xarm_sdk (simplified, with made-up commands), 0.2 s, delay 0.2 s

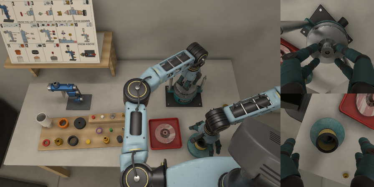R 280 -34 105, 0 0 -100, 87 50 0, 112, tips 18 -73 127, 19 72 128, -19 72 128, -19 -72 128. L 547 18 143, 0 0 -100, 68 -73 0, 34, tips 19 25 131, 19 -25 131, -19 -25 131, -19 25 131. Base. Camera -10 200 1032, 49 5 -87, 2 -100 -4
right.set_servo_cartesian([280.3, -33.5, 105.3, -179.9, 0.3, 119.9])
right.set_gripper_position(850)
right.move_thumb(18.4, -72.6, 127.2)
right.move_index(18.6, 72.0, 127.6)
right.move_middle(-18.6, 71.8, 127.5)
right.move_ring(-18.6, -72.5, 127.6)
left.set_servo_cartesian([546.8, 17.6, 142.6, -180.0, 0.2, 42.7])
left.set_gripper_position(256)
left.move_thumb(19.0, 24.8, 130.8)
left.move_index(18.6, -25.0, 130.6)
left.move_middle(-18.6, -24.9, 130.8)
left.move_ring(-18.6, 24.9, 130.9)
base.move(0.0, 0.0, 0.0)

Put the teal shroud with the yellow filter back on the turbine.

right.set_servo_cartesian([280.3, -33.7, 105.2, -179.9, 0.3, 119.9])
right.move_thumb(18.3, -73.4, 126.8)
right.move_index(18.6, 72.6, 126.9)
right.move_ring(-18.6, -72.3, 127.7)
left.set_servo_cartesian([555.1, 15.4, 142.2, -179.9, 0.2, 110.0])
left.move_thumb(19.0, 24.7, 130.8)
left.move_index(18.6, -25.2, 130.6)
left.move_middle(-18.6, -24.3, 130.5)
left.move_ring(-18.6, 24.5, 130.8)
